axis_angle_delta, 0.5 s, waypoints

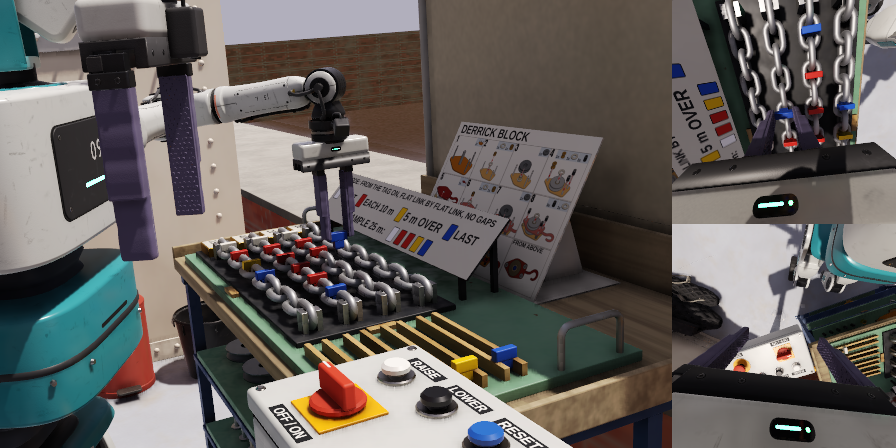R 289 -235 329, 0 0 -100, 0 100 0, 128. L 361 505 123, 0 0 -100, -88 -47 0, 33. Base. Camera 470 -797 454, -8 97 -24, 99 7 -8

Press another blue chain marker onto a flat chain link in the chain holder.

right position: 0.0 0.0 0.0
left position: -1.1 1.8 -1.3; rotation: 0.86 0.44 0.26 0.3; gripper: 2.3
base: 0.0 0.0 0.0
